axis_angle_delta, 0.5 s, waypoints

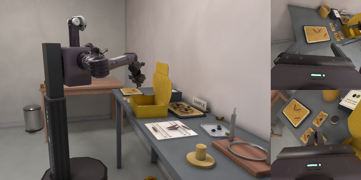R 416 -290 135, 54 46 -71, 44 -87 -23, 10. L 470 226 233, 42 -66 -62, -65 -70 31, 110. Base. Camera -441 -1415 394, 58 79 -21, 81 -59 1

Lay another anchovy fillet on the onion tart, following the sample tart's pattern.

right position: 6.2 11.0 -2.0; rotation: -0.08 -0.03 1.00 18.3; gripper: 0.9
left position: 0.1 0.0 0.0
base: 0.0 0.0 0.0
